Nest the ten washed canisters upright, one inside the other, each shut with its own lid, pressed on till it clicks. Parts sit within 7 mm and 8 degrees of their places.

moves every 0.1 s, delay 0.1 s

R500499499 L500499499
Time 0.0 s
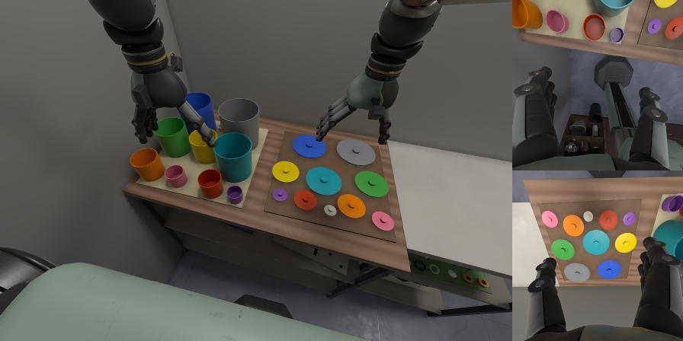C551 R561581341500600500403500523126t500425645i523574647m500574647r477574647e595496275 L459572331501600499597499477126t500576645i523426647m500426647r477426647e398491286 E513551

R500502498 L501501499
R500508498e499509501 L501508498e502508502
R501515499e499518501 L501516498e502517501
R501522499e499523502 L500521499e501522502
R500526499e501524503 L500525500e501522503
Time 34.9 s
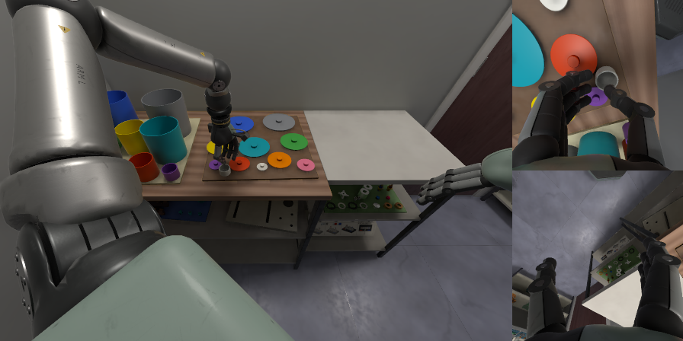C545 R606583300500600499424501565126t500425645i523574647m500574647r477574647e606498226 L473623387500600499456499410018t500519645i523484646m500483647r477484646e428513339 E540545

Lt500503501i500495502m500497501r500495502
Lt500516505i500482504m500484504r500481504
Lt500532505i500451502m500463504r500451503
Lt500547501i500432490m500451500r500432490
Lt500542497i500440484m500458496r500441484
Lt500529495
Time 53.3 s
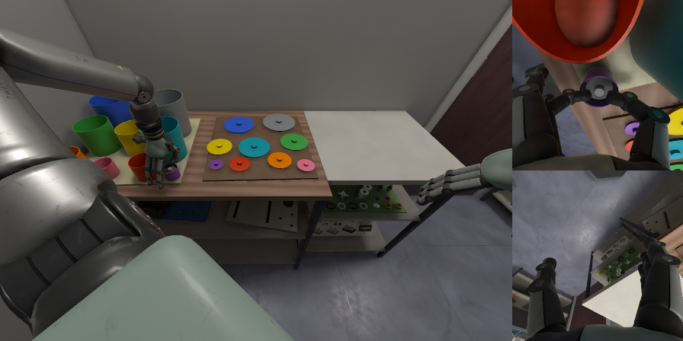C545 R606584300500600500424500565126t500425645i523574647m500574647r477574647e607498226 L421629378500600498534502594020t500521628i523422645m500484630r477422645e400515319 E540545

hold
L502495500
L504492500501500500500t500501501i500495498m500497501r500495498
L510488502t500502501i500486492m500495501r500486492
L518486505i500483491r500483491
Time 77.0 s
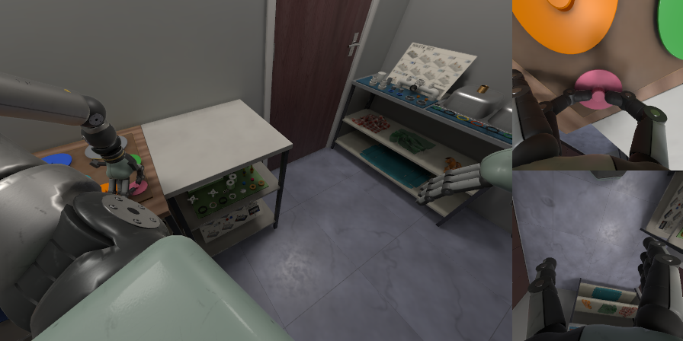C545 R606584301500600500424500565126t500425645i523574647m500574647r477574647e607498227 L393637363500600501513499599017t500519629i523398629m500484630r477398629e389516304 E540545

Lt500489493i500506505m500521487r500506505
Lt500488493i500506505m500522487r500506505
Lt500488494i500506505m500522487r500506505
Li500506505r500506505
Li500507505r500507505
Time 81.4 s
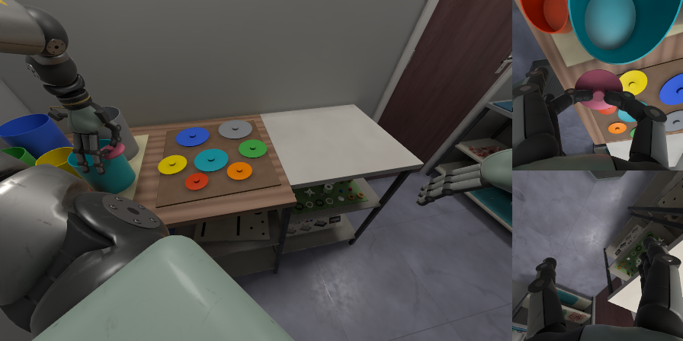C545 R606584300500600499424501565126t500425645i523574647m500574647r477574647e604498227 L394594363501600500514499599014t500518628i523422645m500486630r477422645e391499286 E540545

B460537539
B466532534
B471527529
B477522523
B484516517
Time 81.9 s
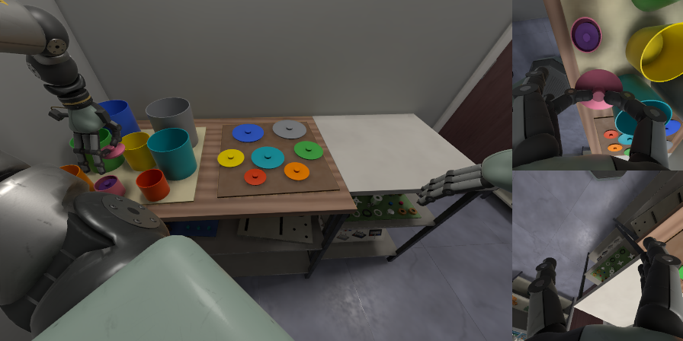C545 R607583300501600499424501565126t500425645i523574647m500574647r477574647e608498226 L394594363501600501514499599014t500518628i523422645m500486630r477422645e396499289 E540545

B491509510
hold
hold
hold
hold
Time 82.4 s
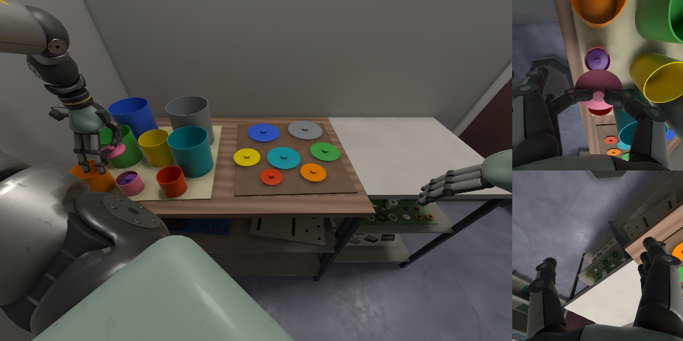C545 R607584301500600499424501565126t500425645i523574647m500574647r477574647e607498226 L394594363501600501514499599014t500518628i523422645m500486630r477422645e395499289 E540545

hold
hold
Lt500488494m500522484
hold
hold
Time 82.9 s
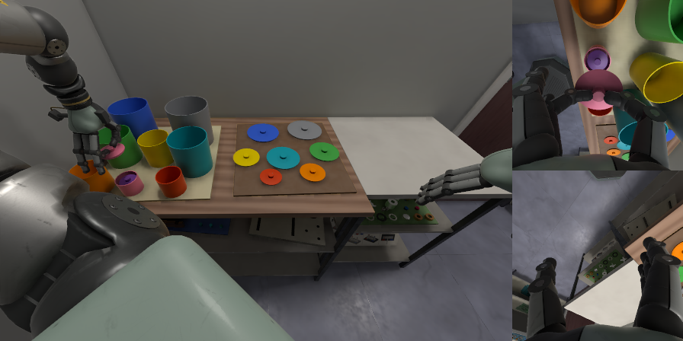C545 R606583301500600500424501565126t500425645i523574647m500574647r477574647e607498226 L393594363501600500514499599014t500518628i523422645m500487630r477422645e395499289 E540545

hold
L500501498500501500500
L500504498500503500500e494508502
L500509498500506500500e490513502
L500513498500509500500e492511503
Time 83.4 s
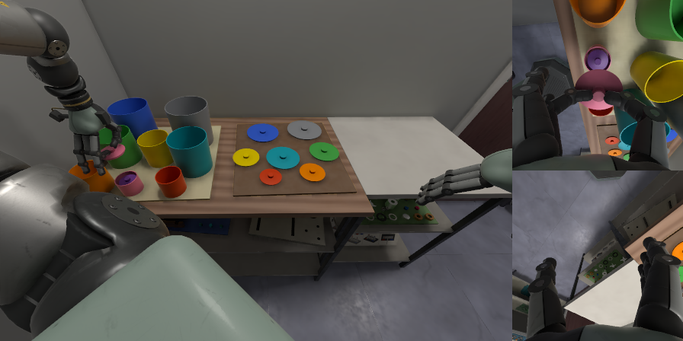C545 R606584301500600500424500565126t500425645i523574647m500574647r477574647e607498226 L394596363501600500517499599014t500518628i523422645m500487630r477422645e392502289 E540545

L500517497500512500500
L500520496500514500500
L500522496501515500500
L500523496501515500500
L501523496500515500500
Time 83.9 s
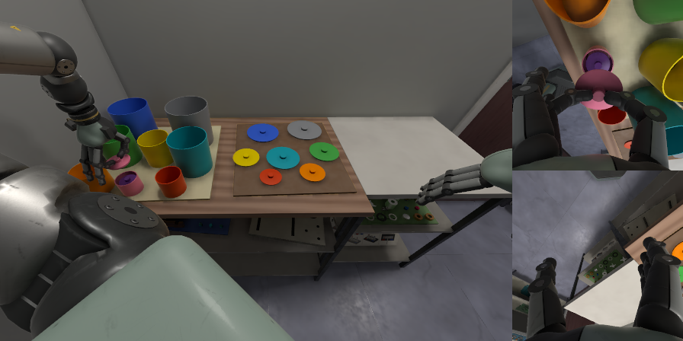C545 R606584301500600500424500565126t500425645i523574647m500574647r477574647e607498226 L393606362501600500538499593014t500518628i523422645m500487630r477422645e391505290 E540545

L501521497500514500500
L500518497500512500500
L500515497500510500500
L500509497501507500500
L500505497501504500500
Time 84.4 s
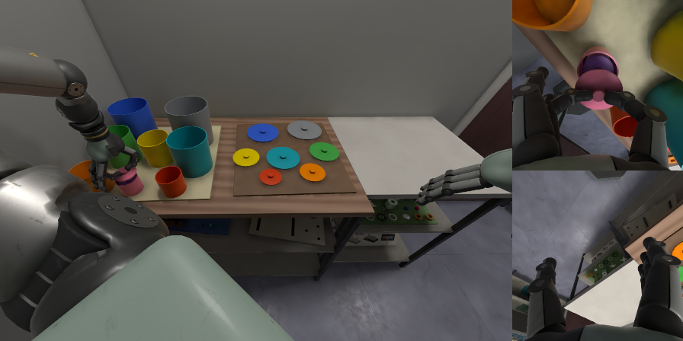C545 R606584301500600499424500565126t500425645i523574647m500574647r477574647e607498226 L393618361501600500561500580014t500518628i523422645m500487630r477422645e389508293 E540545

hold
hold
L500499500500500500500
hold
hold
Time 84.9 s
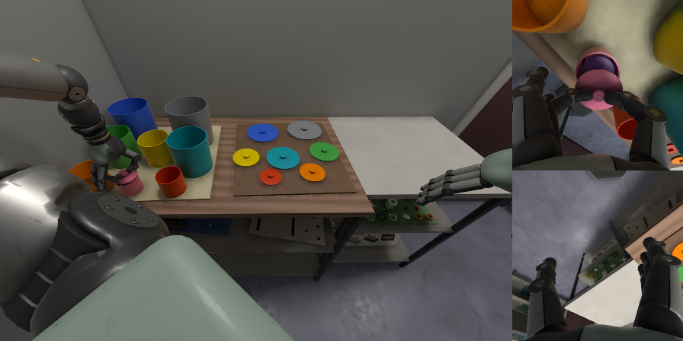C545 R606584301500600500424500565126t500425645i523574647m500574647r477574647e607498226 L393619361501600500563499578014t500518628i523422645m500487630r477422645e389509294 E540545

hold
L497499500
L494501502
L492504504
L491507505
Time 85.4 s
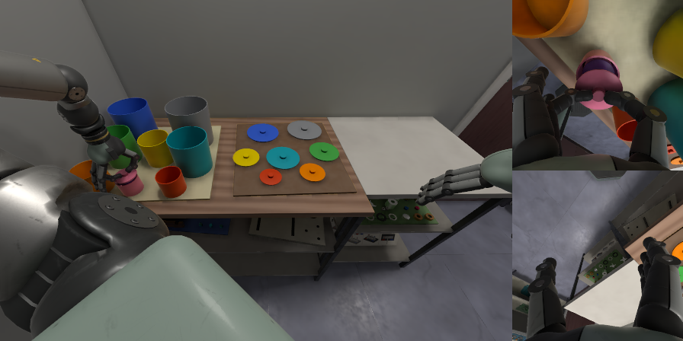C545 R606584301500600500424500565126t500425645i523574647m500574647r477574647e607498226 L392619361501600500562499578014t500518628i523422645m500487630r477422645e389509295 E540545

L494508502
L497508500
L500505499
L501503499
hold
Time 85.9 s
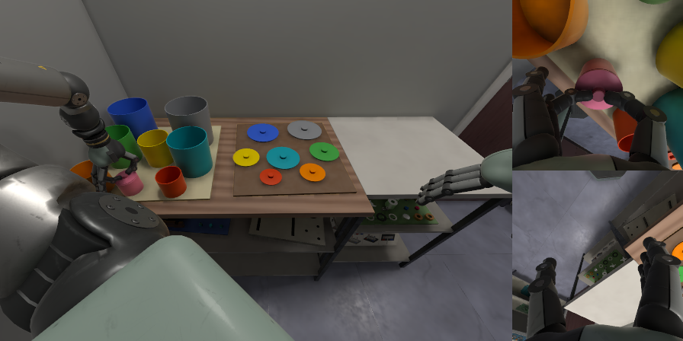C545 R606584301500600500424500565126t500425645i523574647m500574647r477574647e607498226 L389623363501600500562499578014t500518628i523422645m500487630r477422645e389511297 E540545

hold
hold
L500502498
L500505498
L500508498
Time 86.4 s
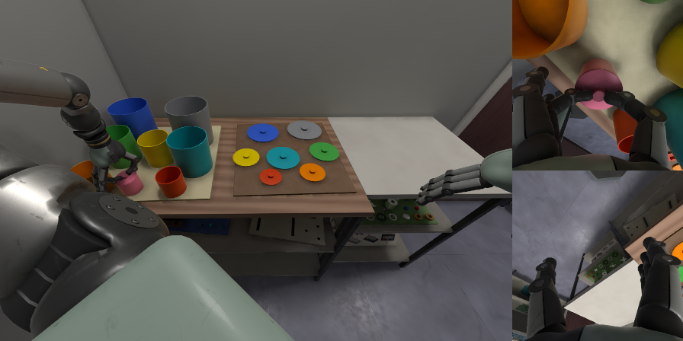C545 R606584301500600500424500565126t500425645i523574647m500574647r477574647e607498226 L389624363501600500562499578014t500518628i523422645m500487629r477422645e389512298 E540545

L500512499
L500516499t500487493m500521487
L500520498
L500521498
L500522498
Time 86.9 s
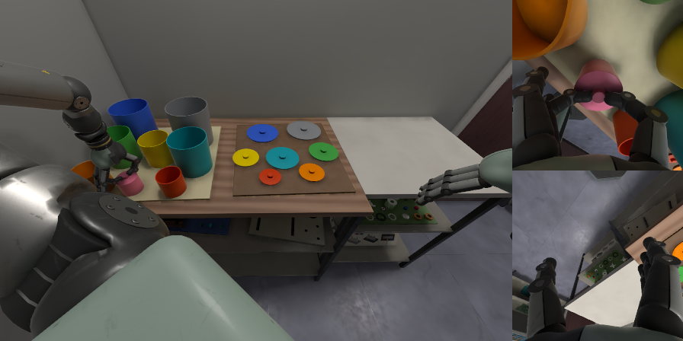C545 R606584301500600500424500565126t500425645i523574647m500574647r477574647e606498228 L388625364500600502562498578015t500518626i523422645m500486627r477422645e388513300 E540545

L500522498
Lt500487496m500522491
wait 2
L501507498
L502494498498501500500
L505484498499502500500e502493494
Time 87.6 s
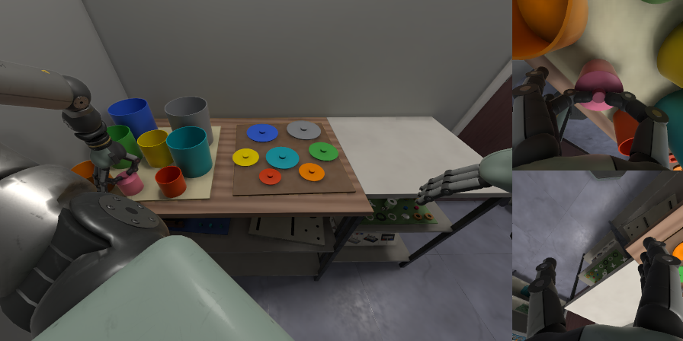C545 R606584301500600500424500565126t500425645i523574647m500574647r477574647e606498227 L389624364501600501562499578014t500518626i523422645m500486628r477422645e388512299 E540545

L508476497500503500500
L512468496501504500500m500522485
L515464496501505500500
L519462496500507500500
L523464497499509500500
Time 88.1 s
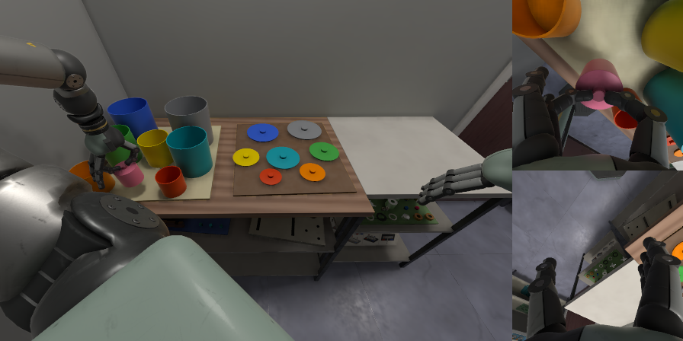C545 R606583301500600500424500565126t500425645i523574647m500574647r477574647e607498226 L396610362500600501568499573014t500518628i523422645m500487630r477422645e391505293 E540545

L527469496499511500500e506489494
L531474495500512499500e499499495
L534483494500513499500e498502499
L536493494500514500500
L537502495500514500500
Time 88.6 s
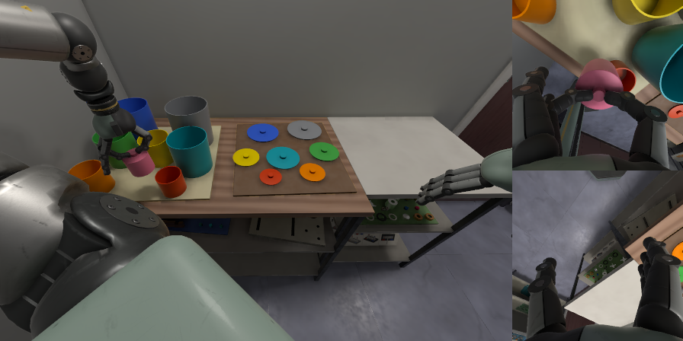C545 R606583301500600500424501565126t500425645i523574647m500574647r477574647e607498226 L412597360501600500583499556014t500518628i523422645m500487630r477422645e394501290 E540545

L535507496500513500500
L529509496500510499500
L522509496500508499500
L515507496500506500500
L508503497500503500500
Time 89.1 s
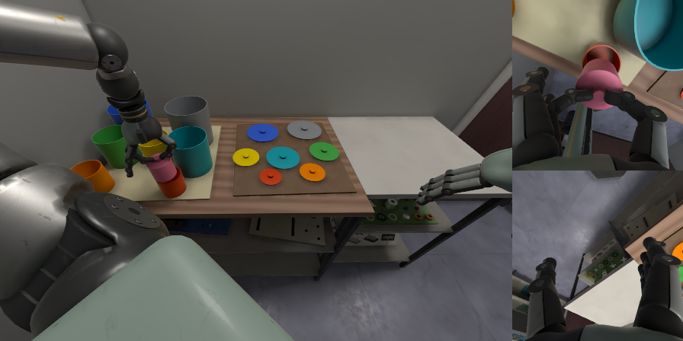C545 R606584301500600499424501565126t500425645i523574647m500574647r477574647e607498226 L428601358500600500593500538014t500518628i523422645m500487630r477422645e394502295 E540545

L504501498
hold
hold
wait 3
L499499501
L497500505
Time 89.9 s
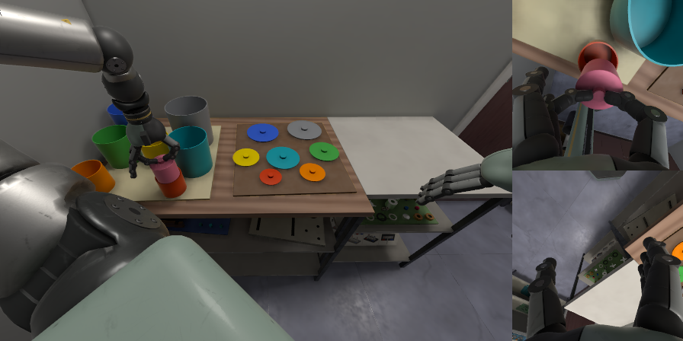C545 R606584301500600500424500565126t500425645i523574647m500574647r477574647e607498226 L429602358501600500593500537014t500518628i523422645m500487630r477422645e395502296 E540545

L494501508
L493502509500501501500
L496504506
L498506502
L499510499
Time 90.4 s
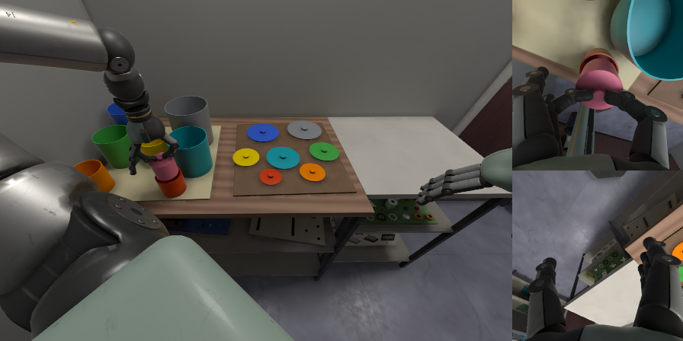C545 R606584301500600499424501565126t500425645i523574647m500574647r477574647e607498226 L427603362500600499593500536014t500518628i523422645m500487630r477422645e395503299 E540545

L500515498
L501523499
L501528500
L500528499
L500523499t500490495m500517488
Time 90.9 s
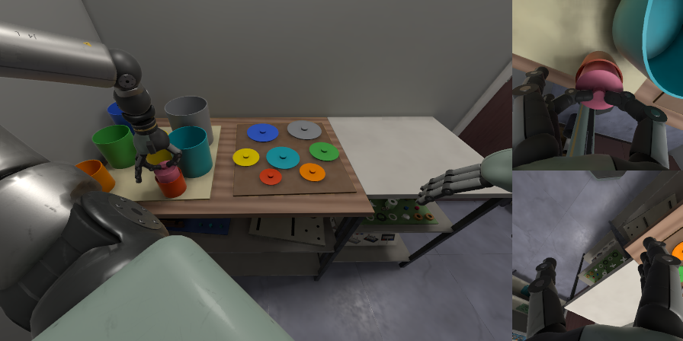C545 R606584301500600500424500565126t500425645i523574647m500574647r477574647e607498226 L427614363500600499593500536014t500518628i523422645m500487630r477422645e394508304 E540545

L500513498t500497499m500507497
L500505498t500501500m500500501
L500501498m500499500
Lt500501499
Lm500499499
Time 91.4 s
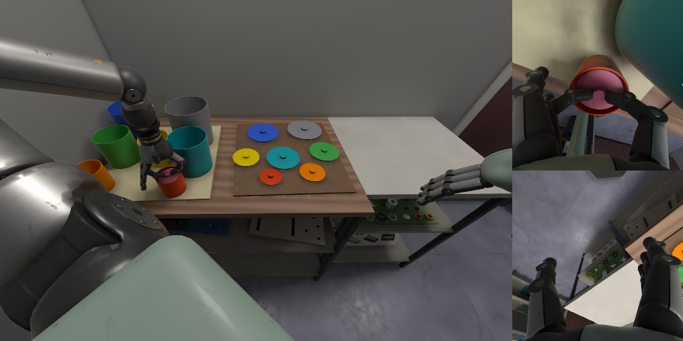C545 R606584300500600500424500565126t500425645i523574647m500574647r477574647e607498226 L427622363500600500593500536016t500520628i523422645m500486631r477422645e393511307 E540545

Lt500503499m500497499
Lt500504500m500496500
Lt500505500m500495500
Lm500498500
hold
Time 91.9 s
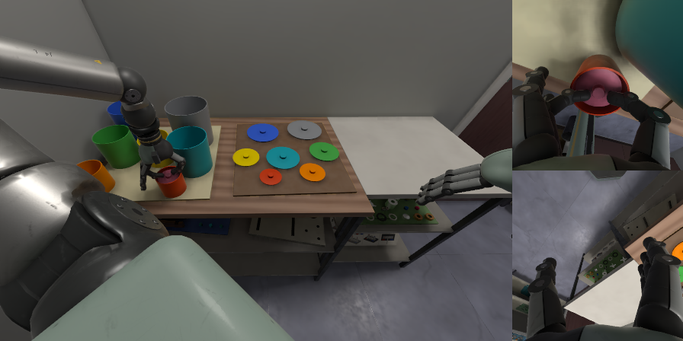C545 R606584301500600500424500565126t500425645i523574647m500574647r477574647e607498226 L427622363500600500593500536023t500523627i523422645m500482630r477422645e393511307 E540545

Lt500500501i500498499r500498499
Li500497499r500497499
L501498499t500498500
L501495499t500498500i500498499r500498499
L503490499t500501500i500493496m500497500r500493496
L507482500t500504501i500486492m500494501r500488493
